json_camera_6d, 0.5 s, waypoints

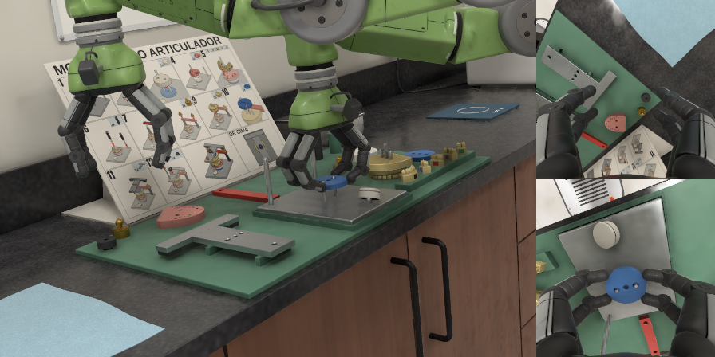R 92 12 1055, 14 96 24, -84 25 -49, 40, tips 18 -28 131, 18 28 130, -18 28 130, -18 -27 130. L -188 -25 918, 13 96 25, -99 12 8, 83, tips 18 50 146, 18 -50 146, -18 -50 146, -18 50 146. Base. Camera 327, -13 -96 -25
{"right": {"position": [0.092, 0.012, 1.055], "rotation": [0.530, 0.132, -0.838, -0.836, 0.245, -0.490], "gripper": 0.040, "thumb": [0.018, -0.028, 0.131], "index": [0.018, 0.028, 0.130], "middle": [-0.018, 0.028, 0.130], "ring": [-0.018, -0.027, 0.130]}, "left": {"position": [-0.188, -0.025, 0.918], "rotation": [-0.045, 0.260, -0.965, -0.990, 0.117, 0.077], "gripper": 0.083, "thumb": [0.018, 0.050, 0.146], "index": [0.018, -0.050, 0.146], "middle": [-0.018, -0.050, 0.146], "ring": [-0.018, 0.050, 0.146]}, "base": [0.000, 0.000, 0.000]}

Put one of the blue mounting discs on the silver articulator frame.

{"right": {"position": [0.095, 0.034, 1.061], "rotation": [0.529, 0.133, -0.838, -0.837, 0.244, -0.490], "gripper": 0.025, "thumb": [0.018, -0.026, 0.130], "index": [0.018, 0.026, 0.130], "middle": [-0.018, 0.026, 0.130], "ring": [-0.018, -0.025, 0.130]}, "left": {"position": [-0.188, -0.025, 0.918], "rotation": [-0.045, 0.260, -0.965, -0.990, 0.117, 0.077], "gripper": 0.084, "thumb": [0.018, 0.049, 0.146], "index": [0.018, -0.050, 0.146], "middle": [-0.018, -0.050, 0.146], "ring": [-0.018, 0.049, 0.146]}, "base": [0.000, 0.000, 0.000]}
